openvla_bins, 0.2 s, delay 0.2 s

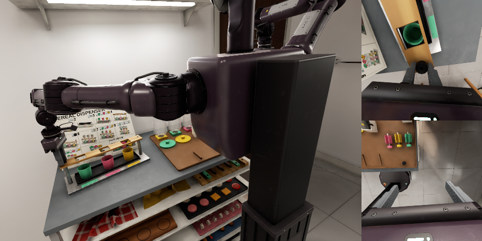R 451 -273 1002, 8 93 36, 85 -25 46, 110. L -526 178 806, 8 93 36, 25 33 -91, 27. Base. Camera 1355, -8 -93 -36

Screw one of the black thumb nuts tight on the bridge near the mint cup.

128 128 128 128 128 128 255 128 128 128 130 146 135 0 128 128 128
